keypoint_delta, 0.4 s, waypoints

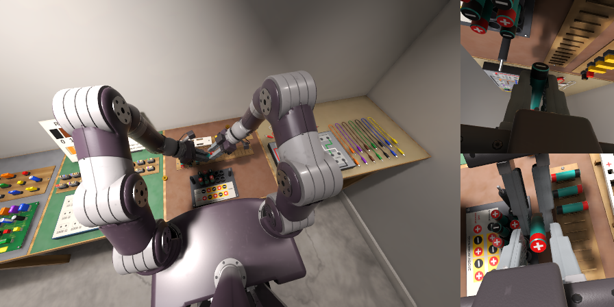R -81 592 364, -69 71 -16, -23 0 97, 30. L -112 612 357, 69 71 16, -23 0 97, 17. Base. Camera 742, 0 85 52, 100 0 0

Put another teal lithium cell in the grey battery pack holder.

R500500500495501517503501484 L500500500501500496499500505 B500500500
